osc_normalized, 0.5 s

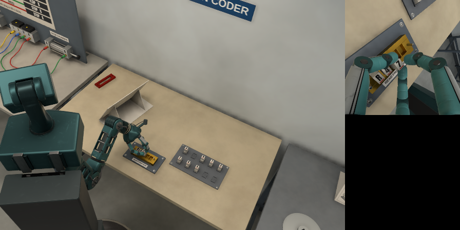R 322 -301 70, -40 -54 -75, -92 22 33, 15, tips 0 -18 152, 10 6 149, -15 9 152. Base. Camera -526 -262 1343, 64 -12 -76, -11 -99 7

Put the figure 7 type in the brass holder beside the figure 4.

[-0.001, -0.001, -0.035, 0.000, 0.000, 0.000, 0.99, 0.000, 0.000, 0.000, 0.000, 0.000, 0.000, 0.000, 0.000, 0.000, 0.000, 0.000, 0.000]
